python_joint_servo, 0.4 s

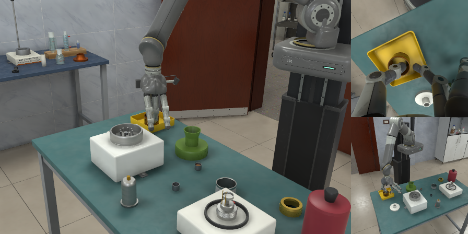R joints 59 54 -4 100 -1 31 -125, 314 -485 47, 0 0 -100, 64 77 0, 16, tips 0 -20 175, 30 122 159, 0 18 178, -30 123 159. Torso joints 875. Camera 1353 362 627, -75 -53 -40, -59 81 2
arm.servo_j([1.036, 0.941, -0.064, 1.739, -0.026, 0.536, -2.187])
arm.gripper.move(0.016)
arm.move_thumb(0.000, -0.020, 0.175)
arm.move_index(0.030, 0.122, 0.159)
arm.move_middle(0.000, 0.018, 0.178)
arm.move_ring(-0.030, 0.123, 0.159)
torso.move(0.875)

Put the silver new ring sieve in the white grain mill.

arm.servo_j([1.036, 0.933, -0.065, 1.742, -0.028, 0.541, -2.188])
arm.move_thumb(0.000, -0.021, 0.175)
arm.move_index(0.030, 0.124, 0.157)
arm.move_ring(-0.030, 0.124, 0.157)
